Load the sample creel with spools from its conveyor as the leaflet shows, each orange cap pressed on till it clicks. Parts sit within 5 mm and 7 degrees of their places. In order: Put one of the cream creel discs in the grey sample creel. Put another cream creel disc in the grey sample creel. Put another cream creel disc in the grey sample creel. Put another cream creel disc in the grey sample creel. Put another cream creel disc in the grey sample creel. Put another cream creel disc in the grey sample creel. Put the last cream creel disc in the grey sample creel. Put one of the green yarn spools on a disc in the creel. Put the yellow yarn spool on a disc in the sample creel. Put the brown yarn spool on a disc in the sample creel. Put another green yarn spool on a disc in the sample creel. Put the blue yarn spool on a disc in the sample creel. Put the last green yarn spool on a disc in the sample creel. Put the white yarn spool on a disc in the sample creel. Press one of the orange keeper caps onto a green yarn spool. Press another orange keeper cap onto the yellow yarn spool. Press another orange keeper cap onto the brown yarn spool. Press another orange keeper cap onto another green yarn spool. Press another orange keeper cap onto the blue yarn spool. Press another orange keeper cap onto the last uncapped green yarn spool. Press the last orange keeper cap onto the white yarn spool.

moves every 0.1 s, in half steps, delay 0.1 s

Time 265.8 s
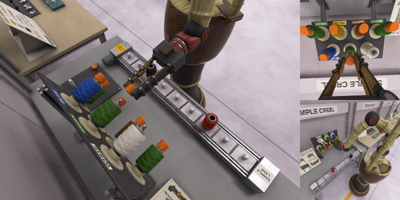C560 R490606322426520436566500425032e553499414

hold
R490500494
R478504482
R474504478
R480502482
R486498490
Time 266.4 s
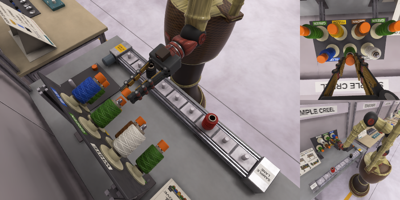C560 R486607319426520436565500424032e551501411

R488498494
R486498492
R484500488
R484502486
R486502488
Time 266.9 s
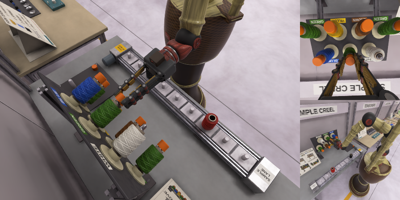C560 R482608315426520436566500424032e548502409

R486500488
R488500490
R498498498
R508494506
R510494510
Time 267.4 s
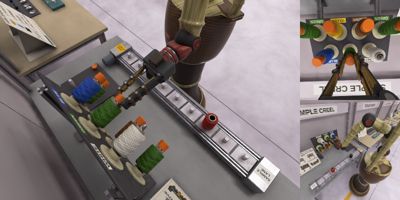C560 R482608315426520436565500424032e548503408

hold
hold
R508494508500498500516
hold
hold
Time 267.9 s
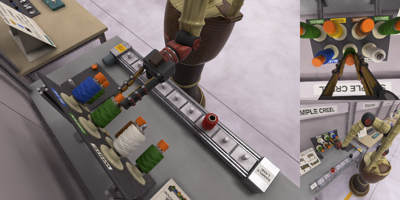C560 R482608315426520436565500424032e549502410

R508494508
hold
hold
R502498504
R522492524
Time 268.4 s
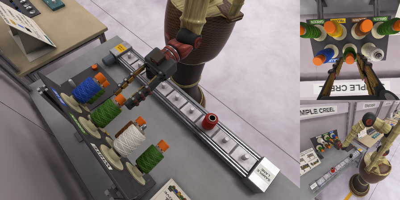C560 R483608316426520436566500425048e549502410

R539490548504500498500
R529504578514498496500
R501524598524496492500
R473546604530496488500
R455552598530496484500
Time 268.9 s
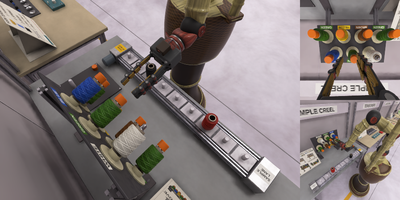C560 R488610329428528437567505426048e551496418

R449556593530498484500
R449556591530500484500
R451556591528502482500
R451556591526502480500
R447556589524502478500
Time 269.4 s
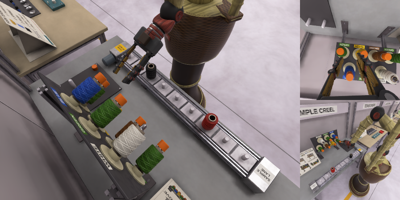C560 R475625352435553446570515430048e541492427

R445558589524502478500
R443556585522502476500
R443558583520504476500
R441556583518504476500
R443560585518506476500
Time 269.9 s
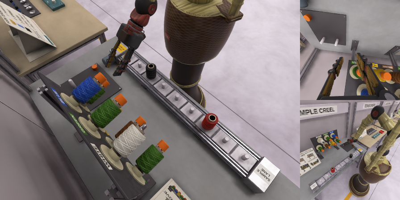C560 R460640373447574459572514432048e528493433

R441556583518508476500
R439558581520510476500
R437558579520510478500
R437560579520510478500
R437558577518510478500
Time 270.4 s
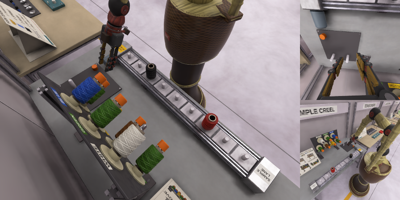C560 R445656394463590475571510430048e510500436

R437556575516508476500
R435556575514508474500
R433558575514508474500
R433562573514506476500
R435562569512506476500
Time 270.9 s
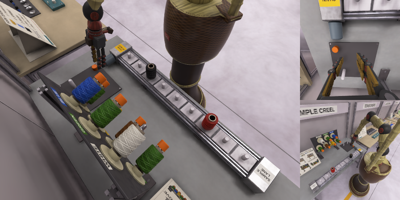C560 R428672412483598491567505426048e490514439

R443552557510504478500
R458538544508502482500
R476520524
R494504510
Re508524500
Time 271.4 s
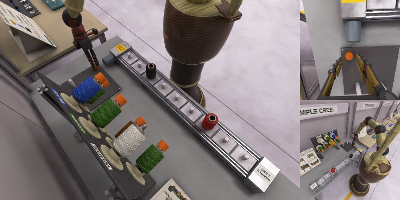C560 R415685425501600499566499425048e475530444

hold
R502498500500502500500
R500498500
R500498500500500500500
R500496500
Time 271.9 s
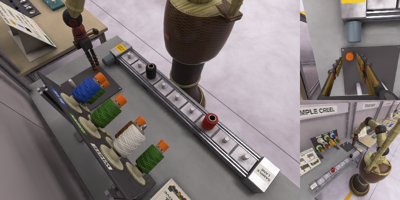C560 R415685425500600499565499424048e476531444

R502498502
R502512502
R500530502
R500540502
R500536502
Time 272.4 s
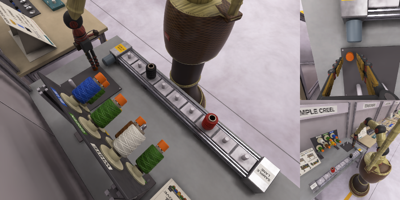C560 R415688425500600500566500425048e475533444

R502528500
R504524502
R502514502
R502504502
hold
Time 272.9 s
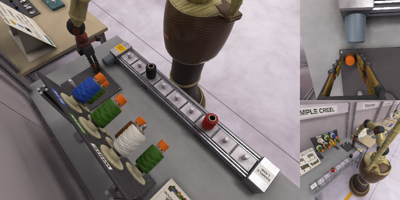C560 R415696425500600500566500425048e473540443

R502496500500500500470
hold
hold
hold
hold
